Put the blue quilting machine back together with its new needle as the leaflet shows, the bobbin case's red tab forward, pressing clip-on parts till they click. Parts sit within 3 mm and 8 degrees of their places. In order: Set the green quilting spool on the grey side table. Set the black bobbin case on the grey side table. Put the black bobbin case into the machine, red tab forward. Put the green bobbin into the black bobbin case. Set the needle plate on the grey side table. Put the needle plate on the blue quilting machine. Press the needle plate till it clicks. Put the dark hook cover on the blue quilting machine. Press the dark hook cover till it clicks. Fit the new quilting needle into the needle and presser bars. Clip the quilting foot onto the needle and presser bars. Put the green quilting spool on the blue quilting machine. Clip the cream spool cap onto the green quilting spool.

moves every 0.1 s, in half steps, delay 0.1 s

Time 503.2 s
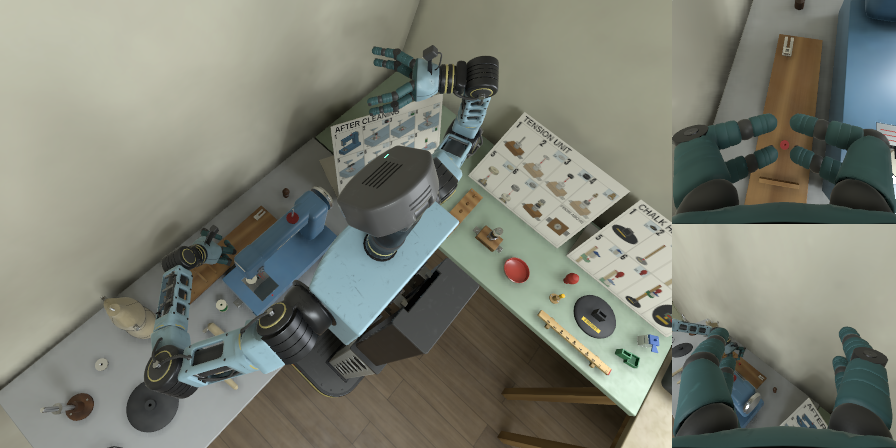C566 R546666405405528512510490599112t519434631i519566631m481566631r481434631e621722411 L450801355539575554581499442010t519513607i519487607m481487607r481513607e446730257

L500504494528524478500
L500504494528524478500
L501504493527524476500
L500504494527524476500
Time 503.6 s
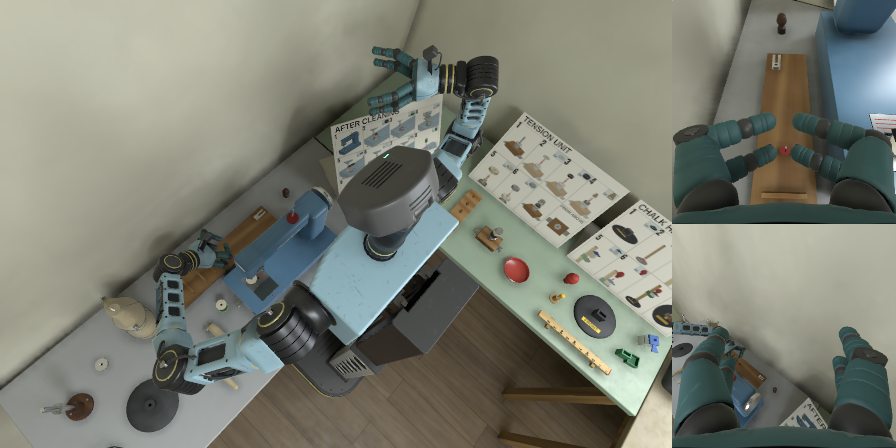C566 R546666405405528513510490599112t519434631i519566631m481566631r481434631e621722411 L450802354553563557574499433013t519515609i519485609m481485609r481514609e448734259

L499504492524524475500
L499504492523524476500
L500504494519522477500
L500506494516518481500
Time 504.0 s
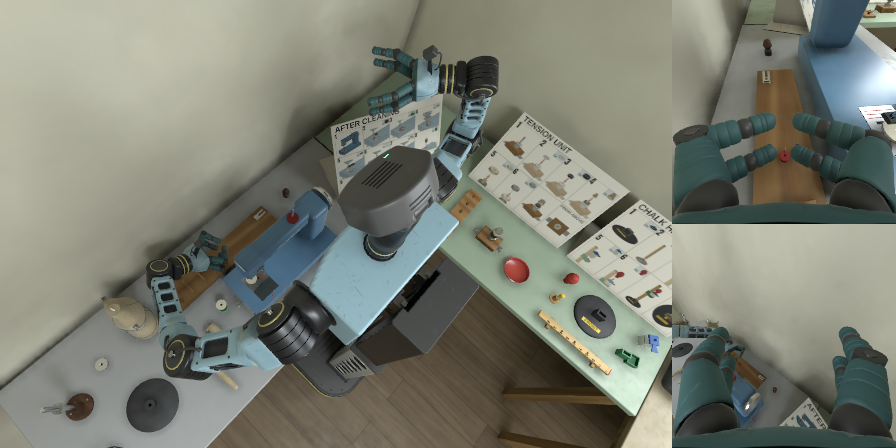C566 R546666405405528513510490599112t519434631i519566631m481566631r481434631e621722411 L450802353568546557564500423013t519515609i519485609m481485609r481515609e450740266

L500504496511514485500
L501500497507510491500
hold
hold
